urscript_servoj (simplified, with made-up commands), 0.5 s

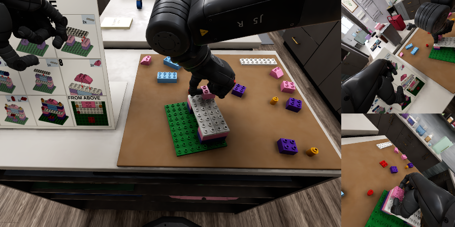R joints 135 9 -116 98 -75 100 -28, 476 -81 69, 2 2 -100, 24 -97 -1, 16, tips 18 25 107, 17 68 108, 6 45 63, -10 43 56, -22 41 51. L joints 131 64 -76 121 99 -90 42, 410 222 221, 0 0 -100, -94 34 0, 21, tips 16 -22 107, 17 -72 108, 7 -44 74, -10 -41 66, -21 -39 59. Torso joints 167. Base. Head 2 42. Camera 169 5 387, 60 2 -80, 3 -100 0
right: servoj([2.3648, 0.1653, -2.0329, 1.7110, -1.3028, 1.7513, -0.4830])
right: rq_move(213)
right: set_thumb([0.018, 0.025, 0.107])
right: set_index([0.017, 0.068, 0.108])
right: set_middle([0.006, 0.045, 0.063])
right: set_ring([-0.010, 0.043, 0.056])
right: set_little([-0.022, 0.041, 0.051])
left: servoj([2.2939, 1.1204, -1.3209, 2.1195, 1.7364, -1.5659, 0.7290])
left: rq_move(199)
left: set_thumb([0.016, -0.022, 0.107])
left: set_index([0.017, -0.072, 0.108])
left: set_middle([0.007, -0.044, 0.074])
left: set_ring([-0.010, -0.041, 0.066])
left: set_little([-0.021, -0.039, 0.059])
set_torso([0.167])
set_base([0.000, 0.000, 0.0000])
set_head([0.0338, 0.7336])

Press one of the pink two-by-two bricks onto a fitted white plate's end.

right: servoj([2.3906, 0.1646, -2.0405, 1.7232, -1.2930, 1.7408, -0.4867])
right: rq_move(253)
right: set_thumb([0.017, 0.035, 0.103])
right: set_index([0.018, 0.059, 0.105])
right: set_ring([-0.011, 0.042, 0.056])
right: set_little([-0.021, 0.041, 0.052])
left: servoj([2.2956, 1.1215, -1.3196, 2.1205, 1.7380, -1.5670, 0.7294])
left: rq_move(198)
left: set_thumb([0.017, -0.022, 0.107])
set_base([0.000, 0.000, -0.0002])
set_head([0.0352, 0.7338])
